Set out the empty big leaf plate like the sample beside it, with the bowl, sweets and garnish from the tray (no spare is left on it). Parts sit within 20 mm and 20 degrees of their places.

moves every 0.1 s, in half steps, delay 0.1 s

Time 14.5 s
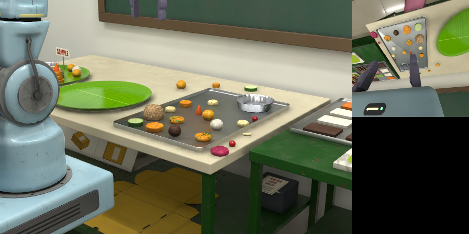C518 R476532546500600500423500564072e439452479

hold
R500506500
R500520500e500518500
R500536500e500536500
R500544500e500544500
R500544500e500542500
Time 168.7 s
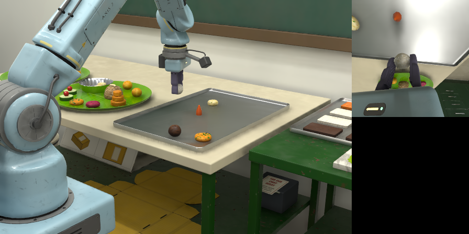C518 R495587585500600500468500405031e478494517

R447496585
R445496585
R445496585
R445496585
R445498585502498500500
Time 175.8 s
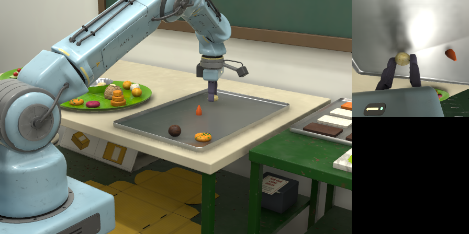C518 R524596597499600500473500404031e492517527

R500488500
hold
hold
hold
R488492505
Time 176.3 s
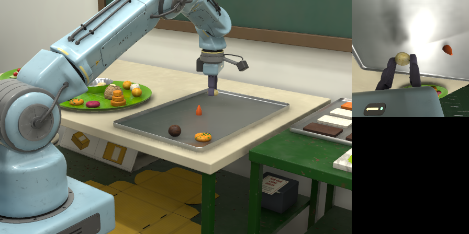C518 R524594597499600500473500404031e492516527

R471484514
R444480527
R422484537
R406490544
R403494546
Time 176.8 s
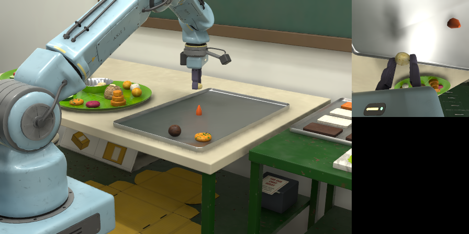C518 R508590605499600500473500404031e483512532

R403494546
R402496544
R401498546
R401498546
R403496546
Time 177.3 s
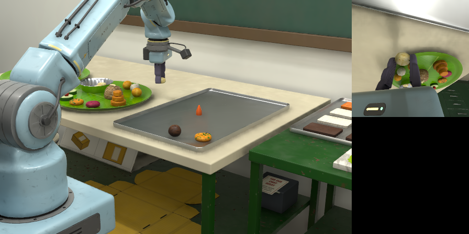C518 R477589618499600500473500404031e470511540

R403496546
R401498548500498500500
R401498546
R403498546
R403498546
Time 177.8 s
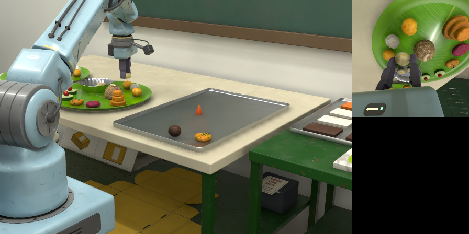C518 R450588631499600500474500403031e454516550

R401502546
R405508546
R416522539
R436536530
R465546516
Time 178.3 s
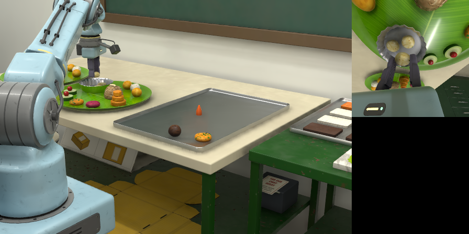C518 R429592640499600500474500404031e437530559

R488546505
R502532500
R502518500
hold
R500502500500500500506
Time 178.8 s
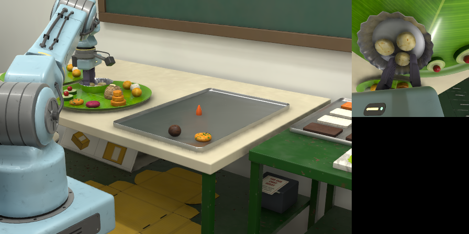C518 R428600640499600500474500404031e437534561

hold
hold
hold
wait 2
R500500498
R500496496
